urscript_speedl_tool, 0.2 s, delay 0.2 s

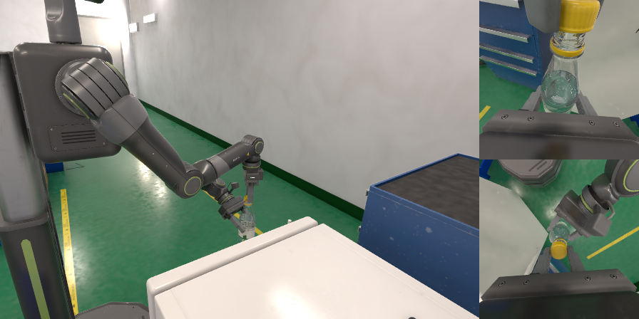R 57 505 956, 0 100 0, -7 0 100, 32. L 55 632 955, 65 52 -55, -65 1 -76, 60. Camera 1342, 1 35 94, 100 -4 0

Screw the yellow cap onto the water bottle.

speedl(in_tool([-0.009, -0.001, -0.001, 0.00, 0.00, 0.00]), a=5) # right
rq_move(194) # right
speedl(in_tool([0.000, 0.000, 0.000, 0.00, 0.00, 0.00]), a=5) # left
rq_move(126) # left
